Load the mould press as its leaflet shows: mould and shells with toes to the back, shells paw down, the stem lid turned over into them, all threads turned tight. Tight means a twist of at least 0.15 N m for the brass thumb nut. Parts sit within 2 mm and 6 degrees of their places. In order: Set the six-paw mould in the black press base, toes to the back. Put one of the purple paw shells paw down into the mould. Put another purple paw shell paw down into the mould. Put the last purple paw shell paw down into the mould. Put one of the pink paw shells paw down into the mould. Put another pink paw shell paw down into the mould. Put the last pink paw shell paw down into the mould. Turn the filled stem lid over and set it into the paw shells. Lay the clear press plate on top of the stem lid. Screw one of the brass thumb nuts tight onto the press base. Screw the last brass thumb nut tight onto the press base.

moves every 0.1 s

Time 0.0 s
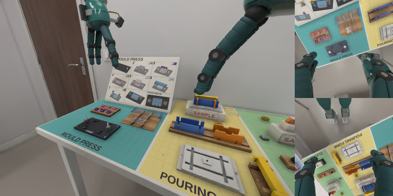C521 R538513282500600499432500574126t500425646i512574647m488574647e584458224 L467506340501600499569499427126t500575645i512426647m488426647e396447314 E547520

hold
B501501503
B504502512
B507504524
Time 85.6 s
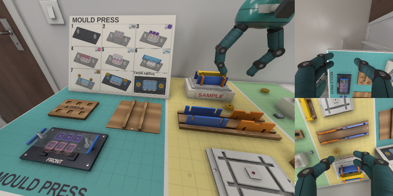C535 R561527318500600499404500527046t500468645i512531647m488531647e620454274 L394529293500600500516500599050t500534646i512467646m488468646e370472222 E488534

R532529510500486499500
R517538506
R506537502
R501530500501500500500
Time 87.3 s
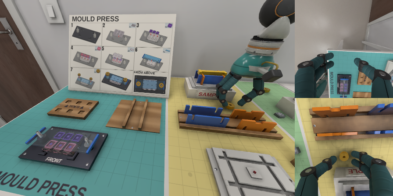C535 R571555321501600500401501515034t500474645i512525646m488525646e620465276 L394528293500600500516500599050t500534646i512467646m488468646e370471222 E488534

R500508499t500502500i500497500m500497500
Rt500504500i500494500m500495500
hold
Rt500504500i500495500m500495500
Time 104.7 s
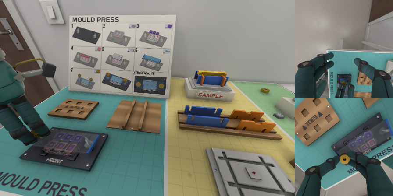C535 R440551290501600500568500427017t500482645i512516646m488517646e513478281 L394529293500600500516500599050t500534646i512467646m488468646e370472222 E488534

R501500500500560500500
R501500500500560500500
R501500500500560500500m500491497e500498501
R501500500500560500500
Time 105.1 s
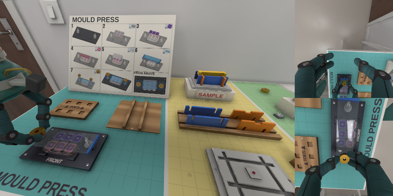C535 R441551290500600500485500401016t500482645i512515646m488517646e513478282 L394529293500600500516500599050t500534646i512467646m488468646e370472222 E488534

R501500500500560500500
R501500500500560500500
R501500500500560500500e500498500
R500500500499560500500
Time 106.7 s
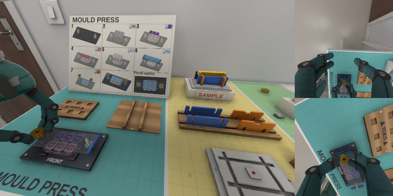C535 R440551289501600500554500584016t500482645i512515647m488516646e513479281 L394529293500600500516500599050t500534646i512467646m488468646e370472222 E488534

R500500501500560500500
R500500501500556500500
R500500500500536500500
hold
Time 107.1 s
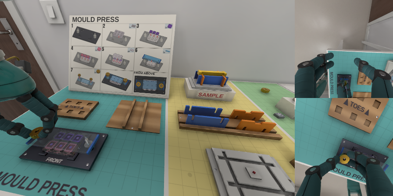C535 R440551289500600500597500525016t500482645i512515647m488516646e513479282 L394528293500600500516500599050t500534646i512467646m488468646e370472222 E488534

Rt500510496i500493497m500493498
Rt500508497i500494498m500495499
Rt500506498i500496499m500496499
Rt500502499i500498499m500498499
R500500500500496500500t500499500i500501500m500501500
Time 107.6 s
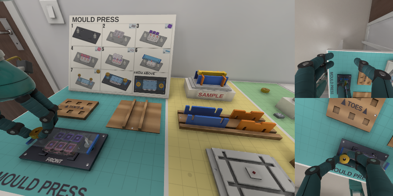C535 R440551289500600500597500524018t500481646i512516647m488517646e513479281 L394529293500600500516500599050t500534646i512467646m488468646e370472222 E488534

R500500500500476500500t500498500i500502500m500502500e499497500
R501500499500453500500t500497500i500503500m500503500
R501500499500442500500t500497500i500503500m500503500
R501500499500440500500
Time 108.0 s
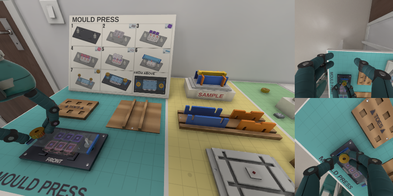C535 R440550289501600500560500580025t500478646i512519647m488520646e513478282 L394529293500600500516500599050t500534646i512467646m488468646e370472222 E488534

R500500500500440500500i500503500e500497500
R501500500500440500500
R501500500500440500500m500501500
R501500500500440500500
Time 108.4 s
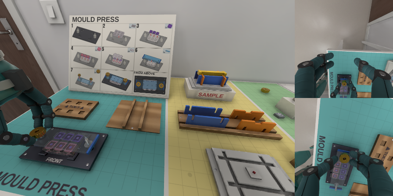C535 R441550289501600500476500597027t500477646i512522647m488521646e513478282 L394529293500600500516500599050t500534646i512467646m488468646e370472222 E488534

R501500501500440500500e500498500
R501500501500440500500
R500500501500440500500
R500500500499440500500
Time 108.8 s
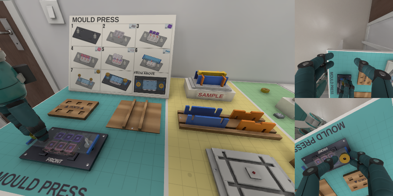C535 R441551289501600500409501542027t500477646i512522647m488521646e513478282 L394529293500600500516500599050t500534646i512467646m488468646e370472222 E488534

R500500501499440500500e500498501
R500500501500440500500
R500500501500440500500
R499499501500440501500
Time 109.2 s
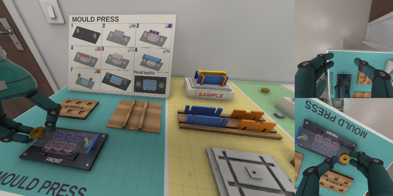C535 R441550290501600500411501455027t500477646i512522647m488521646e513478282 L394528293500600500516500599050t500534646i512467646m488468646e370472222 E488534

R499500501500440501500e499498499
R500500500500441500500
R499500500500441500500
R499501500500440500500
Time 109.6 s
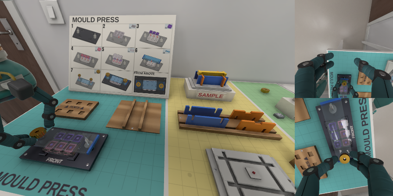C535 R441551290501600499478500402027t500477646i512522647m488521646e513478282 L394529293500600500516500599050t500534646i512467646m488468646e370472222 E488534

R499500500500440500500e499498500
R499500500500440500500
R499500500500440500500
R499500499500440501500t500505500i500495500m500496500
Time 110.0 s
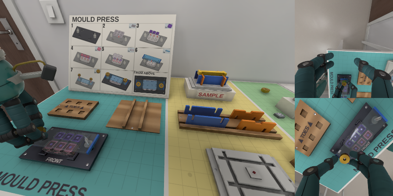C535 R440550290501600500562499422027t500477646i512522647m488521646e513478281 L394528293500600500516500599050t500534646i512467646m488468646e370472222 E488534

R500500499500440501500e500498500
R500500499500444500500t500506500i500495500m500495500
R500499500500464500500t500501500i500499500m500499500
R500501499500491500500t500506498i500497499m500497499
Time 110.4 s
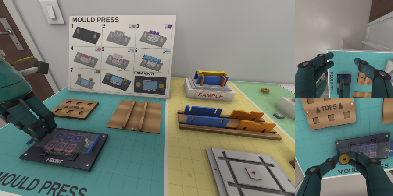C535 R440551289501600499597499475020t500481646i512517647m488518647e513478281 L394529293500600500516500599050t500534646i512467646m488468646e370472222 E488534

R500500500500523500500t500511495i500493497m500494497
R500500501500547500500t500513494i500491496m500492497e500499501
R501500501500558500500i500492497m500492497
R501499500500560500500t500513495i500491497m500491497
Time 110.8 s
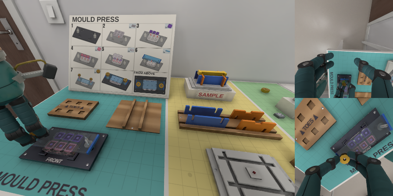C535 R440551290500600500559499420017t500483645i512516646m488517646e513478282 L394529293500600500516500599050t500534646i512467646m488468646e370472222 E488534

R501499500500560500500e500498500
R501500500500560499500
R501500500500560499500
R501500500500560500500
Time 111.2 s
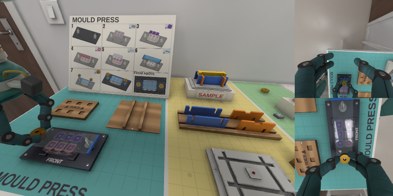C535 R441551290501600500475500403016t500483645i512516646m488517646e513478281 L394529293500600500516500599050t500534646i512467646m488468646e370472222 E488534

R501499500500560500500e502498503
R501500500500560500500
R500500500500560500500
R500499500500560500500e500499500
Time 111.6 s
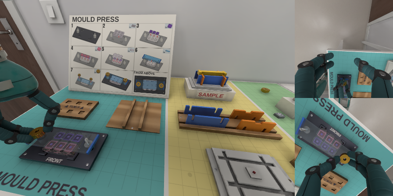C535 R441551289500600500409500459016t500483645i512516646m488517646e514478282 L394528293500600500516500599050t500534646i512467646m488468646e370472222 E488534

R500499499500560500500
R500500500500560500500
R500500500500560500500e499499500
R500499500500560499500
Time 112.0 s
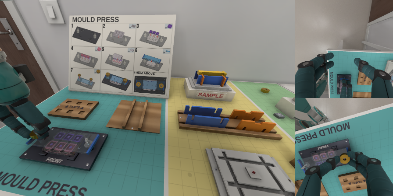C535 R441551289500600500411500545016t500483645i512516646m488517646e514478282 L394529293500600500516500599050t500534646i512467646m488468646e370472222 E488534

R500500500500560499500
R500500500500561500500
R500499500500561500500e500498500
R500500501500560500500
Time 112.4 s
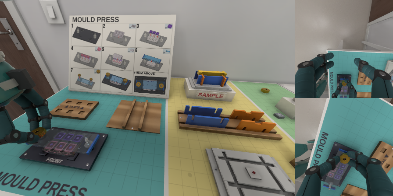C535 R441551289501600500480500598016t500483645i512516646m488517646e513478282 L394529293500600500516500599050t500534646i512467646m488468646e370472222 E488534

R500500501500560500500
R500500501500560500500
R500500501500560499500e498498500
R500500501500560499500
